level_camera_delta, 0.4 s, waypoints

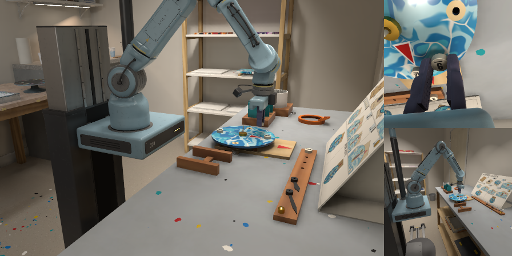R 223 296 995, 0 100 0, 43 0 90, 19. Base. Camera 364, 0 30 95, 100 1 0

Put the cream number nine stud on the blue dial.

R474508542500500500481 B500500500
